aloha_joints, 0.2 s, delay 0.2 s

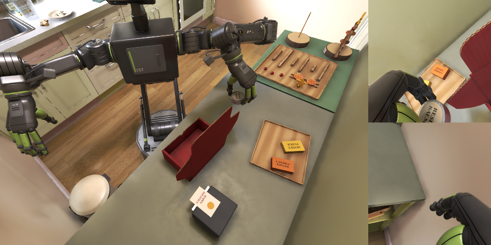R joints 93 60 -55 103 -105 98 -143, 489 -314 1055, 0 0 -100, 100 0 0, 96, tips 15 -12 123, 21 106 124, 4 106 125, -13 107 122, -28 104 102. L joints 122 70 -91 125 77 -108 85, 398 339 1025, 1 0 -100, -78 -63 -1, 46, tips 15 -14 125, 24 -74 125, 6 -75 126, -10 -43 55, -22 -42 51. Torso joints 298. Base. Camera 851 100 1534, -59 4 -81, 13 99 -4
[2.135, 1.229, -1.581, 2.179, 1.350, -1.892, 1.483, 0.48, 0.015, -0.014, 0.125, 0.024, -0.074, 0.125, 0.006, -0.075, 0.126, -0.010, -0.043, 0.055, -0.022, -0.042, 0.051, 1.616, 1.056, -0.951, 1.803, -1.829, 1.713, -2.502, 1.00, 0.015, -0.012, 0.123, 0.021, 0.106, 0.124, 0.004, 0.106, 0.125, -0.013, 0.107, 0.122, -0.028, 0.104, 0.102, 0.298, 0.000, 0.000, 0.000]

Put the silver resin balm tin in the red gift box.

[2.197, 0.934, -1.764, 2.208, 1.430, -1.811, 1.836, 0.33, 0.016, -0.027, 0.123, 0.023, -0.068, 0.124, 0.006, -0.069, 0.124, -0.010, -0.042, 0.056, -0.022, -0.042, 0.051, 1.614, 1.056, -0.952, 1.804, -1.829, 1.711, -2.501, 1.00, 0.015, -0.012, 0.123, 0.021, 0.106, 0.124, 0.004, 0.106, 0.125, -0.013, 0.107, 0.122, -0.028, 0.104, 0.102, 0.299, 0.000, 0.000, 0.000]
